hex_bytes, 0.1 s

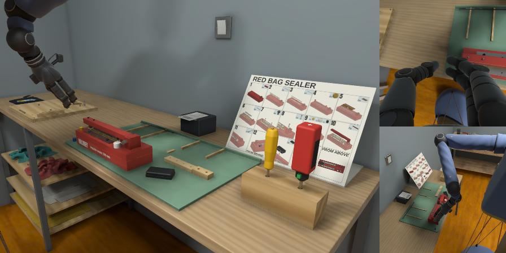R -472 229 1057, 21 83 51, 78 17 -60, 14, tips 0 -20 177, 15 17 178, -15 17 178. Camera 406, 0 30 95, 100 0 0

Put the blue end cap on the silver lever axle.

7CB8308927967519C0DDA800800800800800800800800800
